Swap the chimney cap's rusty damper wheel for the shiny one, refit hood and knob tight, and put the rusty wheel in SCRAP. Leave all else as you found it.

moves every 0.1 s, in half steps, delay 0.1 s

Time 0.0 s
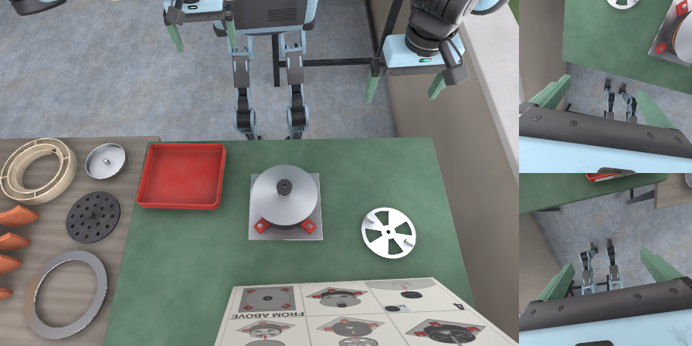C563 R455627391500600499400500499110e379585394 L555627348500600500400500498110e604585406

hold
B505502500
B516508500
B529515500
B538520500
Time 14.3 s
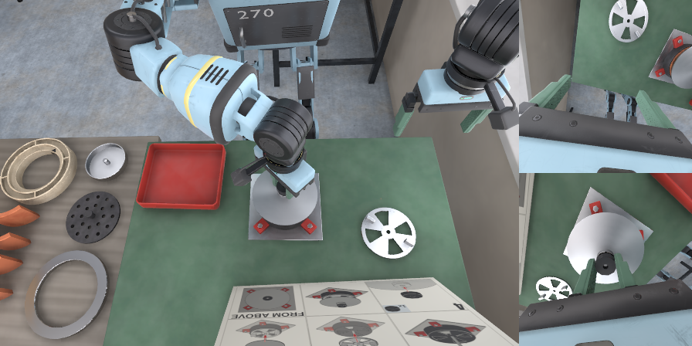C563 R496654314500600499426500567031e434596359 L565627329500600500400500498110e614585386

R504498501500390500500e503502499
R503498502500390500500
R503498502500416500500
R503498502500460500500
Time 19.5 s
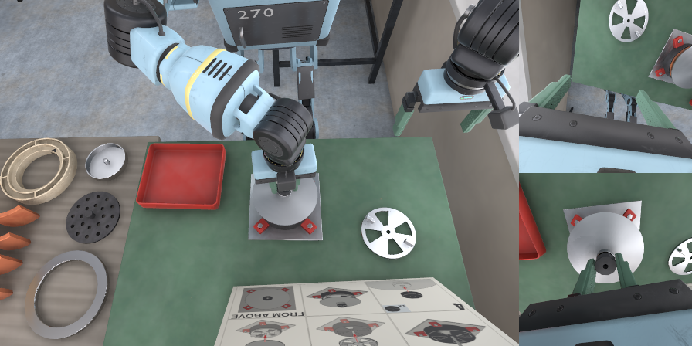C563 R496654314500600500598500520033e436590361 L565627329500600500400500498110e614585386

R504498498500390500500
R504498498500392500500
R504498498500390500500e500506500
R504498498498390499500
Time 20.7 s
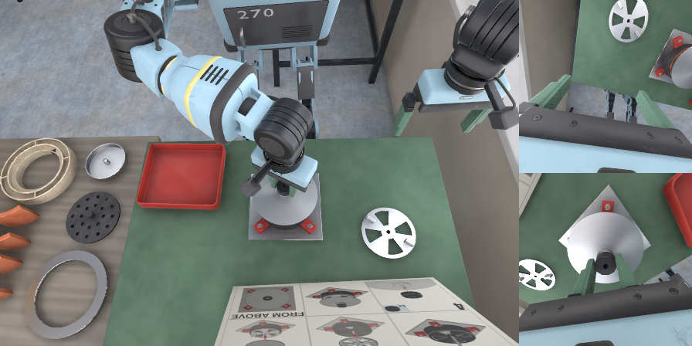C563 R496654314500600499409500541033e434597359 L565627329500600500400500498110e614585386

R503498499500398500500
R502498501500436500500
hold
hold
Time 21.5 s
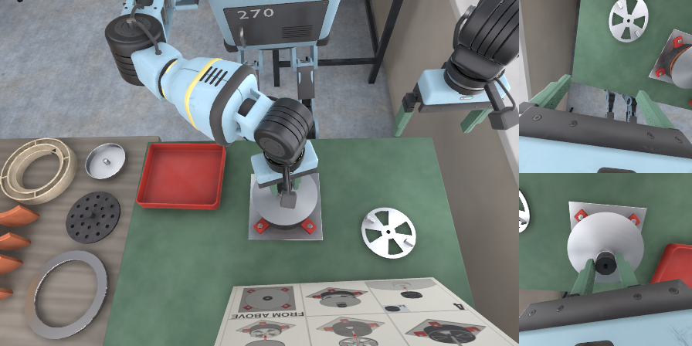C563 R496654314500600499404500473042e434598359 L565627329500600500400500498110e614585386

R498500499500588500500
R498502499500606500500
R500502500501610498500
R500500500500610500500
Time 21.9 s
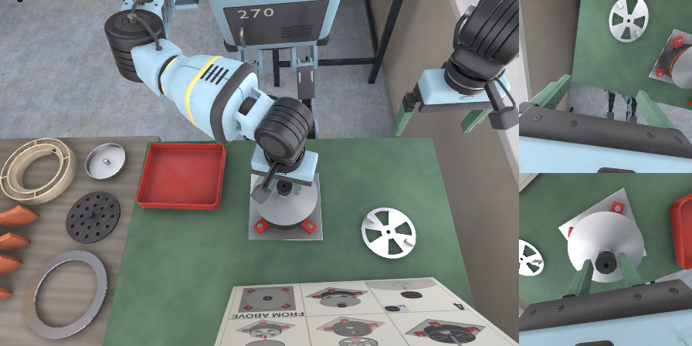C563 R496654314500600500407500537043e434597359 L565627329500600500400500498110e614585386

R500500500500610500500
R500500500500610500500e503484502
R500500500500608500500
R500500500500610500500
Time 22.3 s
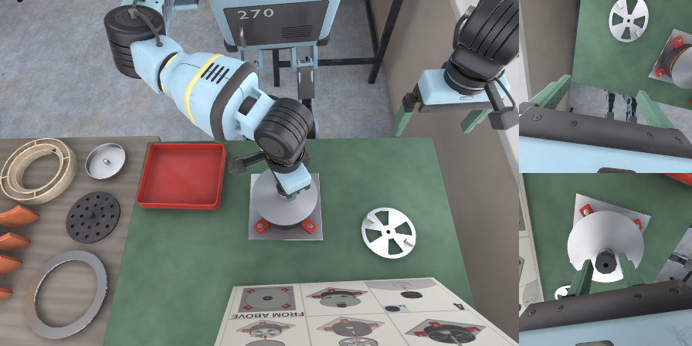C563 R496654314500600500466500594043e435595360 L565627329500600500400500498110e614585386

R500500500500610500500
R500500500500610500500
R500500500500608500500
R500500500500610500500
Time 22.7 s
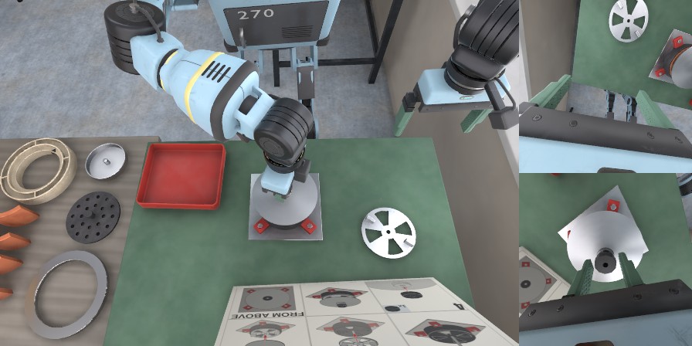C563 R496654314500600500547500588043e435593360 L565627329500600500400500498110e614585386

R502500501500610500500
R500500500500608500500
R500500500500610500500e503486502
R500500500500610500500
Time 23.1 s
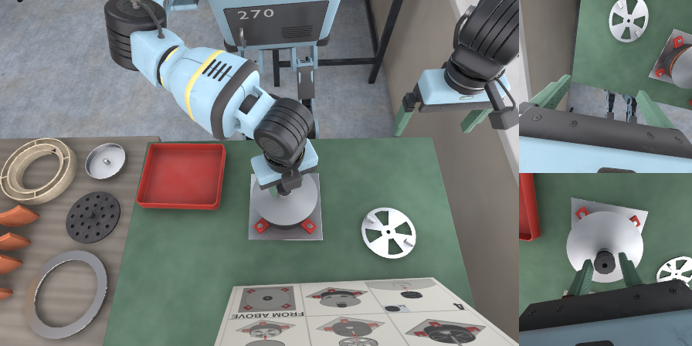C563 R496654314500600500597500524043e436591360 L565627329500600500400500498110e614585386

R500500500500610500500
R500502500500608500500
R500500500502608501500e510482507
R500500500502610501500
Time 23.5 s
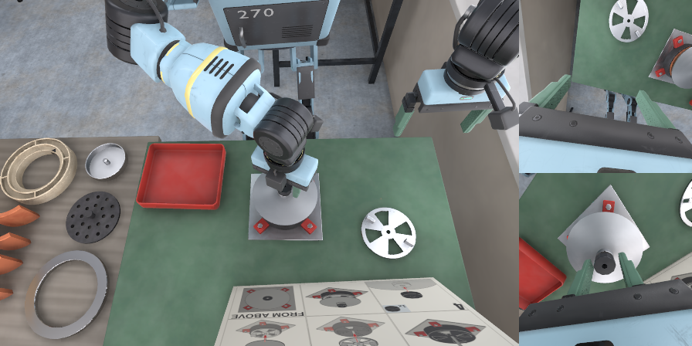C563 R496654314500600500583500444043e437588361 L565627329500600500400500498110e614585386

R500500500500610500500
R500498500500610500500
R500500500500602500500
R498500499500562500500
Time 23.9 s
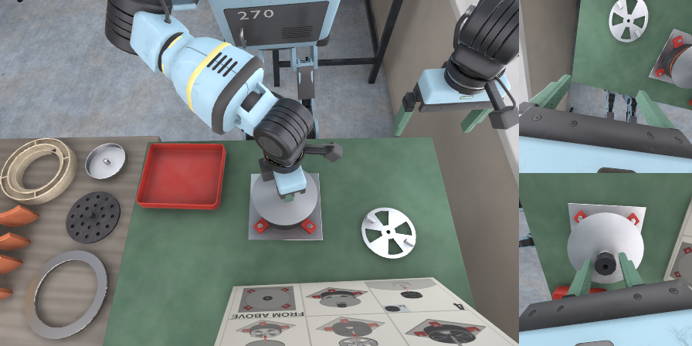C563 R496654314500600500514500401043e439585362 L565627329500600500400500498110e614585386

R500500500500522500500
hold
R500500500
R500500500500498500460
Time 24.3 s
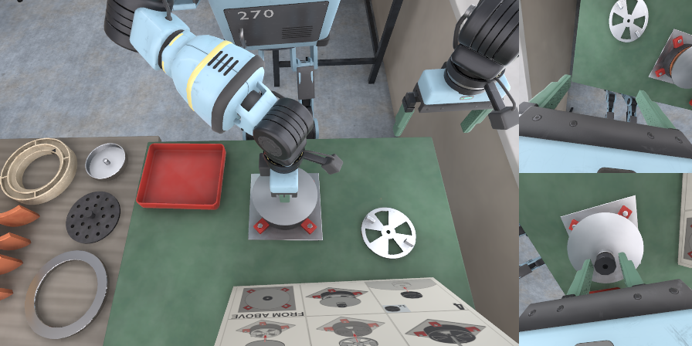C563 R496654314500600500496500400043e439583363 L565627329500600500400500498110e614585386

R500500500500498500460
R500500500500500500462
hold
R500500500500492500500
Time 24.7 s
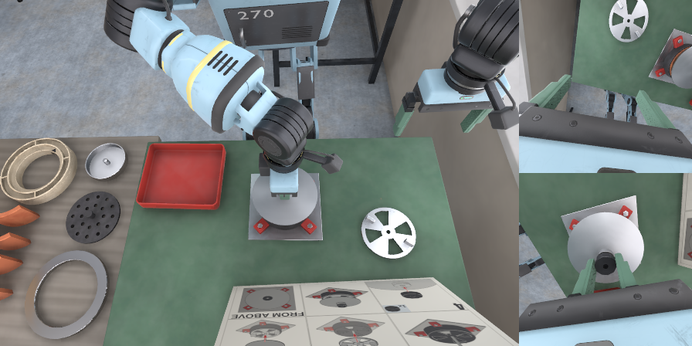C563 R496654314500600500496500400032e439583363 L565627329500600500400500498110e614585386

R500500500500454500500
R500500500500412500500
R500500500500394500500
R501500498500392500500
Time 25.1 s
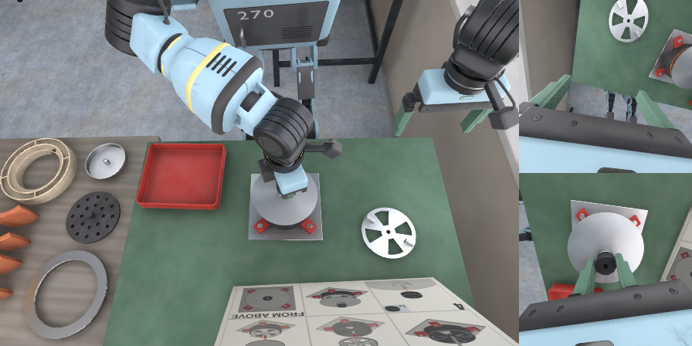C563 R496654314500600500540500408032e438585362 L565627329500600500400500498110e614585386

R501500498500390500500
R501500498500390500500e499508497
R501500498500390500500
R501500498500390500500
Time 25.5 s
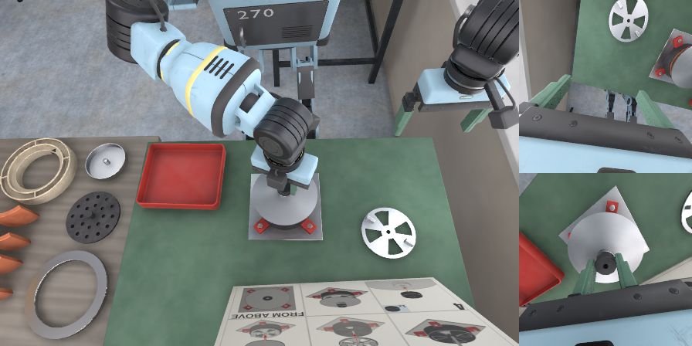C563 R496654314500600500595500469032e437588361 L565626329500600500400500498110e614585386

R501500498500390500500
R501500498500390500500
R502500497500392500500
R502500497500390500500
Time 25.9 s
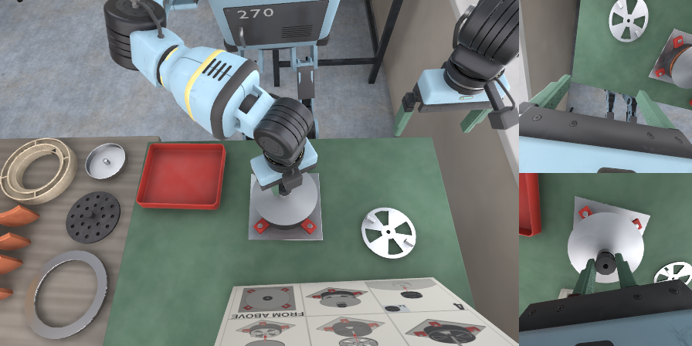C563 R496654314499600500587500550032e436591361 L565627329500600500400500498110e614585386

R502500497499390497500
R504500498501390498500
R504500498500392500500e500506500
R503500499501390498500
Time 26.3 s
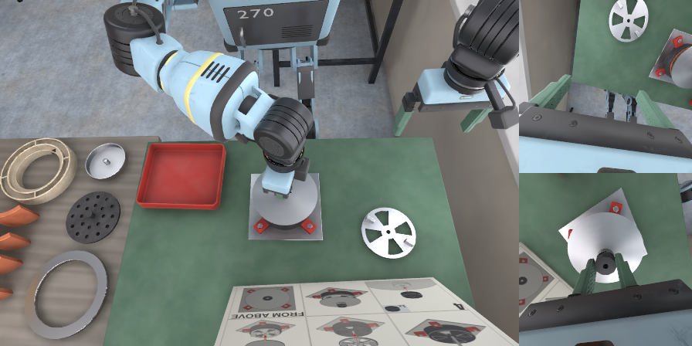C563 R496654314499600500522500598032e435594360 L565627329500600500400500498110e614585386

R503500499501390498500
R503500499501390498500
R503500499501390498500
R503500499500390500500e500504500
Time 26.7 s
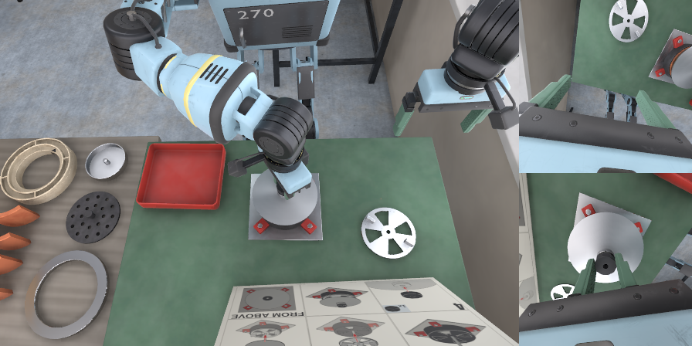C563 R496654314500600499442500581032e434596360 L565627329500600500400500498110e614585386

R503500499500390500500
R503500499500390500500
R502500501500392500500
R502500501500398500500
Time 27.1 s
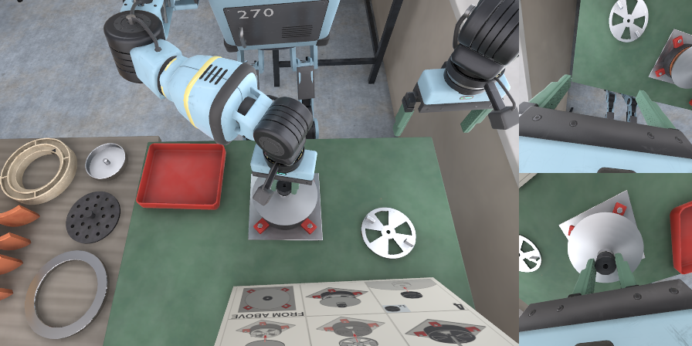C563 R496654314500600499401500511032e434597359 L565627329500600500400500498110e614585386

R502500501500436500500
R500500500500478500500
hold
hold
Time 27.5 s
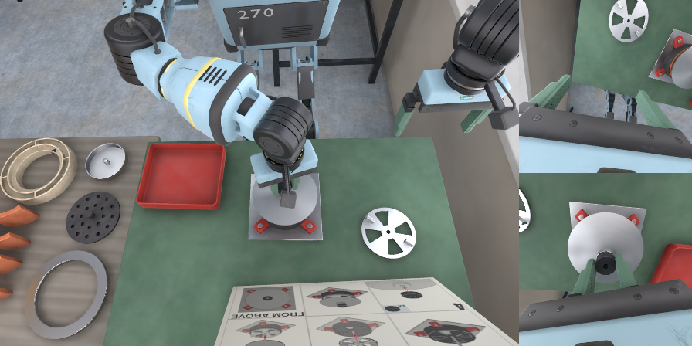C563 R496654314500600499404500473032e434598359 L565627329500600500400500498110e614585386

R500498500500500500512
R500498500500508500500
R500498500500546500500
R500500500500588500500e504488501
R500500500500606500500
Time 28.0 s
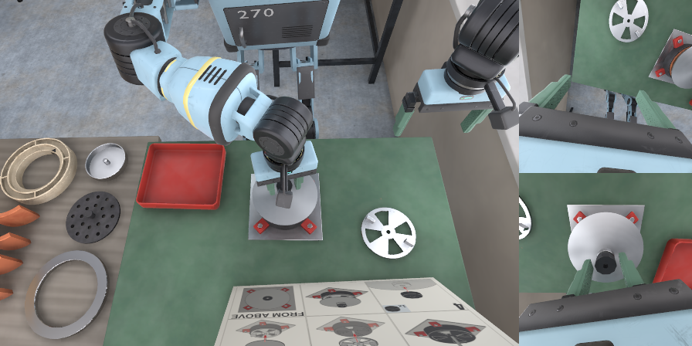C563 R496653314500600499401500488044e434598359 L565627329500600500400500498110e614585386

R500500500500610500500
R500500500500610500500
R500500500500608500500
R502500501501608498500
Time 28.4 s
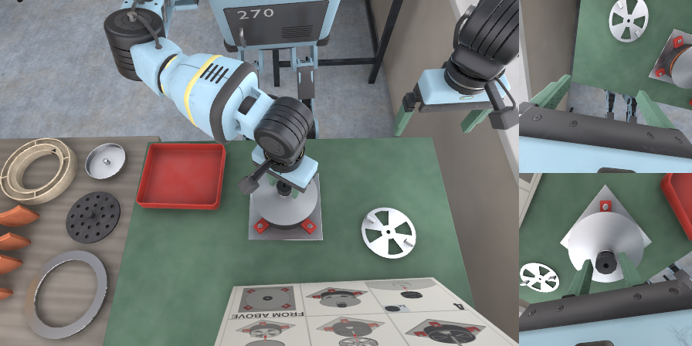C563 R496653314500600499424500564044e434596360 L565627329500600500400500498110e614585386

R502500501500610500500
R500500500500610500500e503486502
R500500500500610500500
R500500500500610500500
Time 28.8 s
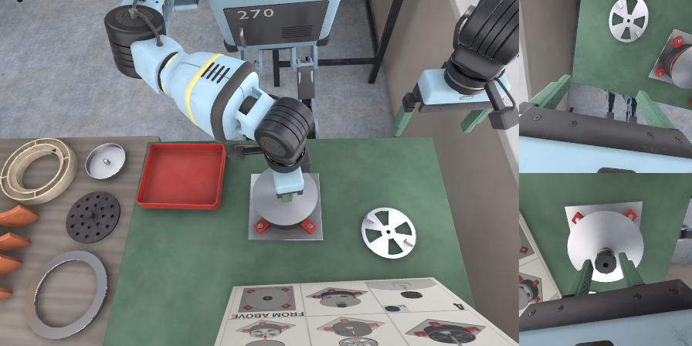C563 R496654314500600500496500600044e435594360 L565627329500600500400500498110e614585386

R500502500500610500500
R500500500500610500500
R500500500500608500500
R500500500500608500500
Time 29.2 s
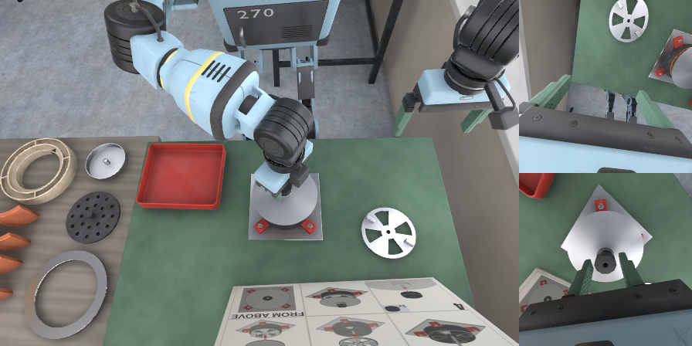C563 R496654314500600500572500569044e435592360 L565627329500600500400500498110e614585386

R500500500500608500500e505482503
R500500500500610500500
R500498500500610500500
R500502500500608500500
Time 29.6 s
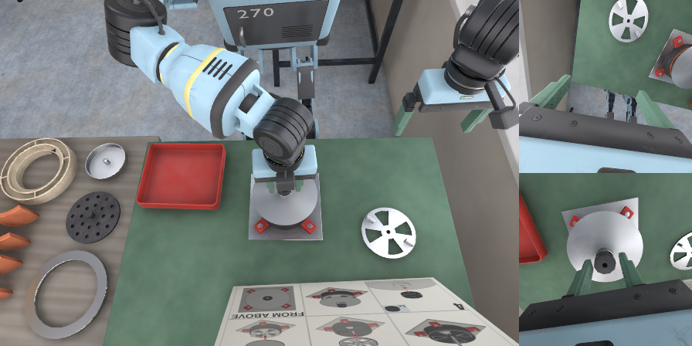C563 R496653314500600500600500493044e436589361 L565626329500600500400500498110e614585386

R500500500500608500500
R500500500502610501500
R500500500502610501500
R500500500500608500500e507480507
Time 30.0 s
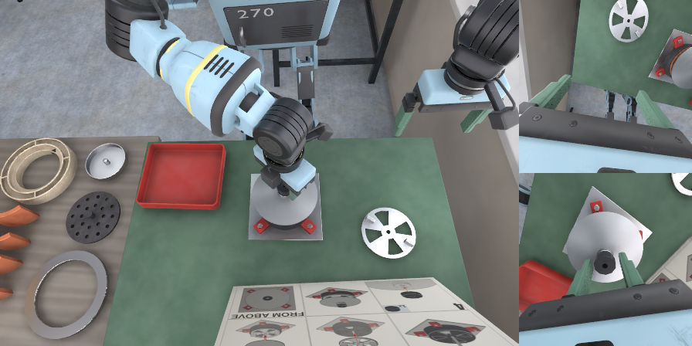C563 R496654314500600500561500421044e437587362 L565627329500600500400500498110e614585386

R500500500500600500500
R500500500500564500500
hold
hold
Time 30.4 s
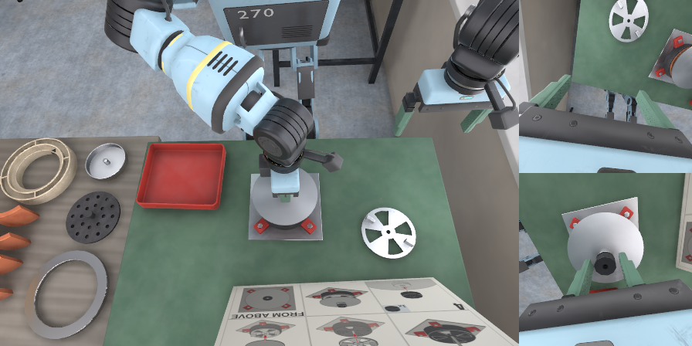C563 R496654314500600500497500400044e439584363 L565627329500600500400500498110e614585386

hold
R500500500500500500460
R500500500500500500460
R500500500500500500460
R500500500500500500468
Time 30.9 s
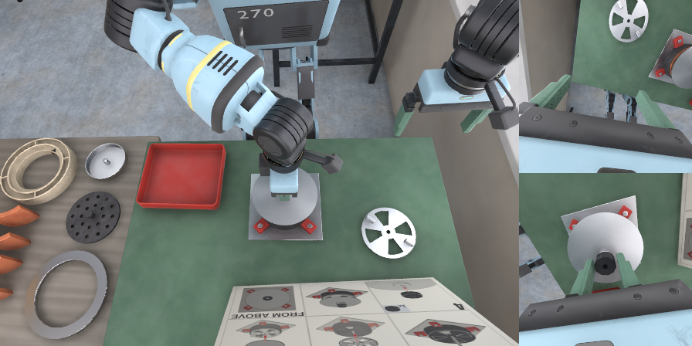C563 R496654314500600500496500400032e439583363 L565627329500600500400500498110e614585386

hold
hold
R500500500500474500500
R500500500500430500500
R500500500500400500500
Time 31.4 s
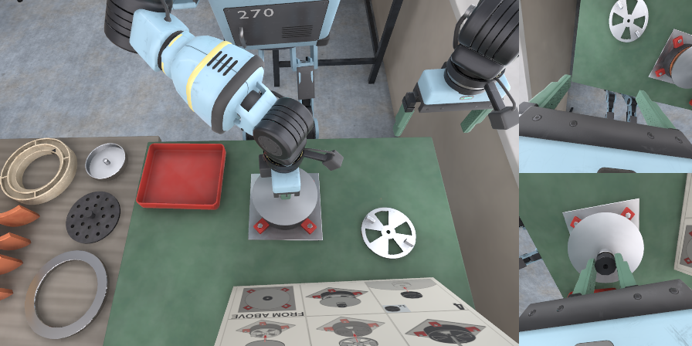C563 R496654314500600500511500401031e439584363 L565627329500600500400500498110e614585386

R500500500500392500500
R501500498500392500500
R501500498500390500500
R501500498500390500500
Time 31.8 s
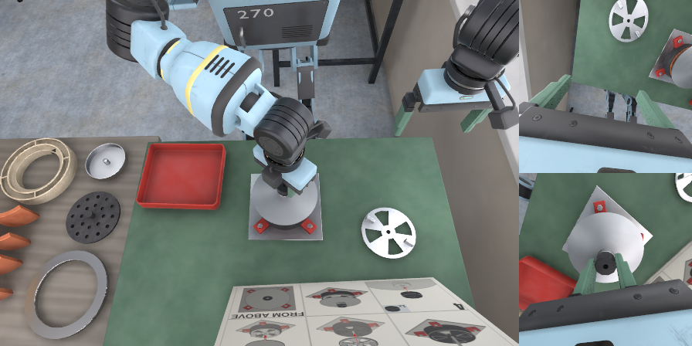C563 R496654314500600500581500441031e437587361 L565627329500600500400500498110e614585386

R501500498500390500500
R501500498500392500500e497506498
R501498498500390500500
R502498497500390500500
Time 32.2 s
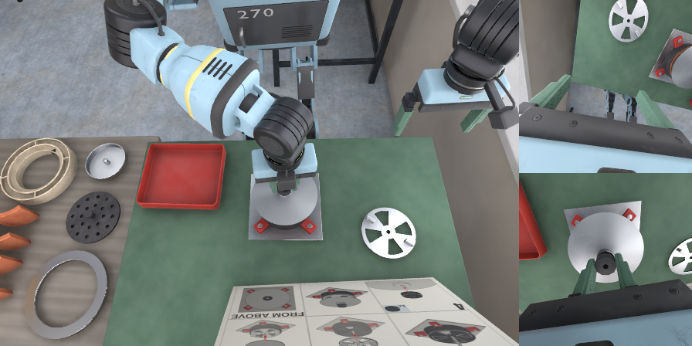C563 R496654314500600500598500520031e436590361 L565626329500600500400500498110e614585386

R502498497500390500500
R502498497501390498500
R503498499501390498500
R501498498499392497500
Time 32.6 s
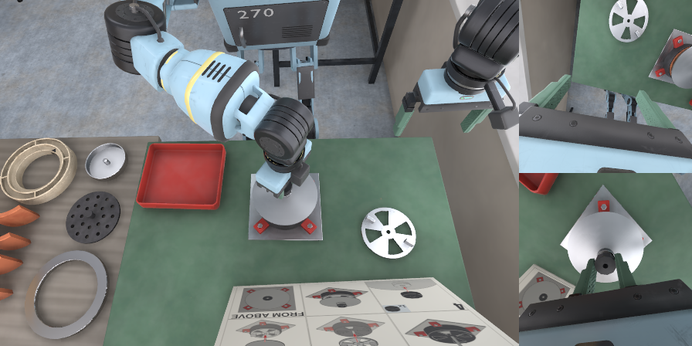C563 R496654314499600500550500586031e435593360 L565627329500600500400500498110e614585386

R503498499501392498500
R501498498501390498500e497502501
R501498498501390498500
R501498498501390498500
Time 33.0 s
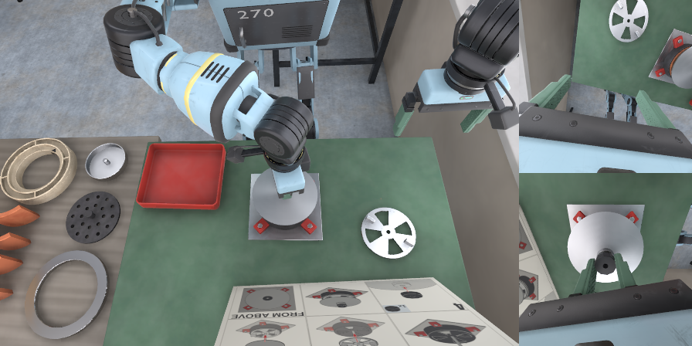C563 R496654314499600499470500595031e435594360 L565627329500600500400500498110e614585386

R501498498501390498500
R501498498500392500500
R501498498500390500500
R501498498500390500500
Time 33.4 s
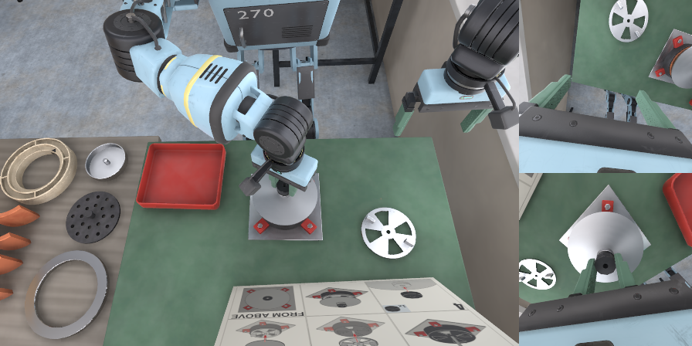C563 R496654314500600499409500542031e434596359 L565627329500600500400500498110e614585386

R501498498500392500500
R501498498500390500500
R501498498500390500500e503500499
R501496498500416500500
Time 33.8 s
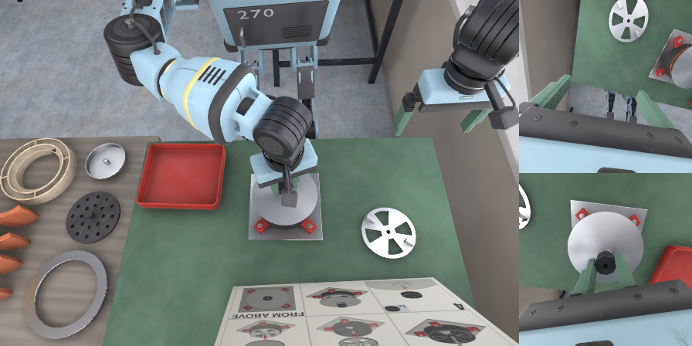C563 R496654314500600499408500460031e433599359 L565627329500600500400500498110e614585386

R500496500500460500500
R500496500
R500498500
hold
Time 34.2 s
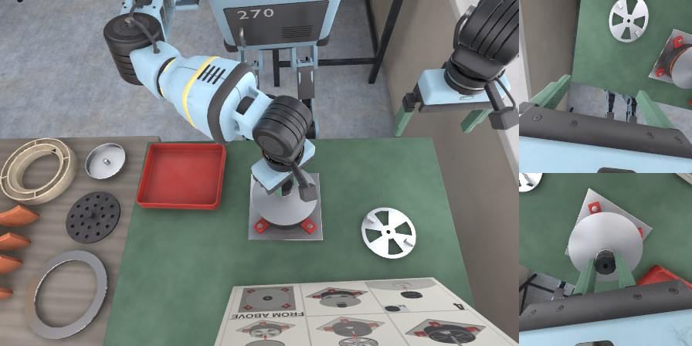C563 R496653314500600500423500436031e434598359 L565627329500600500400500498110e614585386

hold
R500486500 L477504495500502500460
R497474498 L452510490500506500460
R478474490500510500500 L422516485500508500460
R455482480500522500500 L402522479500510500466
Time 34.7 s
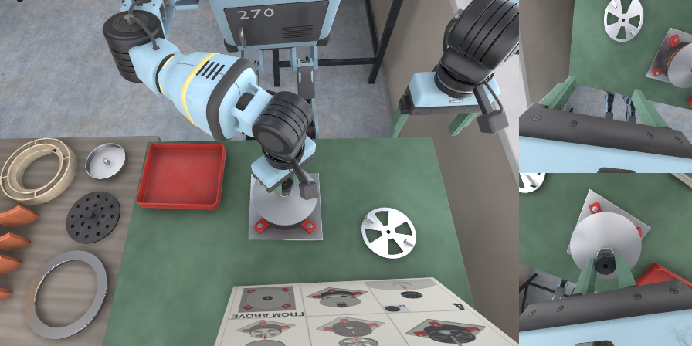C563 R496650314500600500423500437031e434597359 L560628328500600500400500500087e611585384

R430500469500536500500 L391526477500512500500e422498447
R409520460500546500500 L388528477500512500500e416500450
R400536456500550500500 L387528476500510500500e409506453
R400546456500550500500 L387530476499510502500e406510458
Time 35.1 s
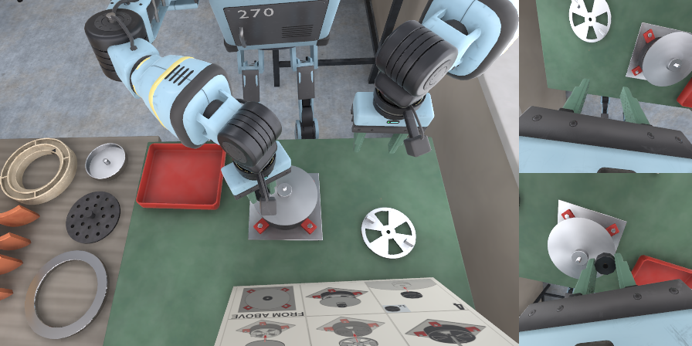C563 R481649307500600499409500458031e425596360 L537633323500600500400500508053e594585372

R406554460500548500500 L389532476499512502500
R411564464500546500500 L393536478500512500500
R426574466499540502500 L397540478498512499500
R441580473499530502500 L408542480497510501500
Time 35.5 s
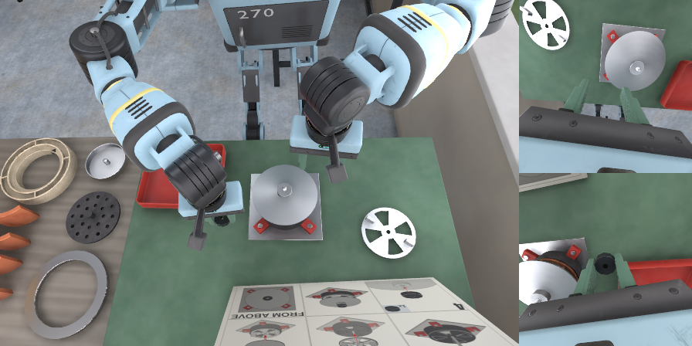C563 R460662298501600500400501494031e415603360 L512640317500600501401500517053e572589364

R467570485500516500500 L435540486499506502500
R487552494500506500500 L465534491499504502500
R498532499 L485520497
R502518501
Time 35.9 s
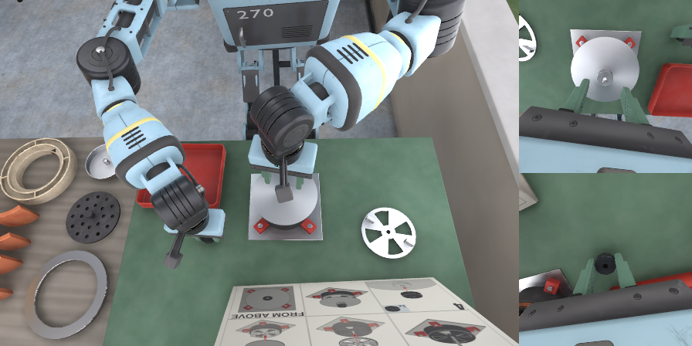C563 R451677294500600500400500509031e414611360 L497649314500600500402500522053e557594361

R502510501 L500500500
R500504500
R500504500500500500500
hold
R500504500500500500517 L501504498500500500491
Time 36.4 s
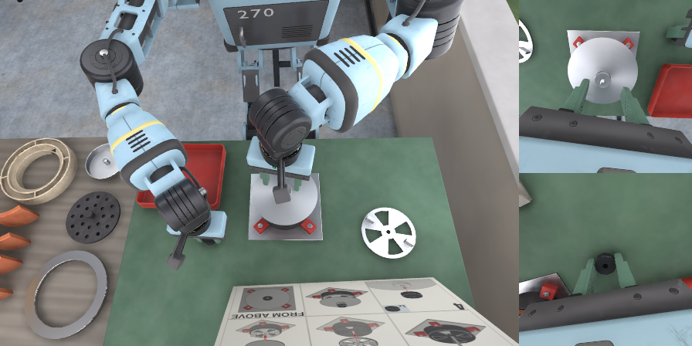C563 R452679294500600500400500509031e414612361 L496650314500600500403500522053e557595361

R500502500 L504518498
R500498500 L508534495
R500482500 L507538497
R500470500 L504536498
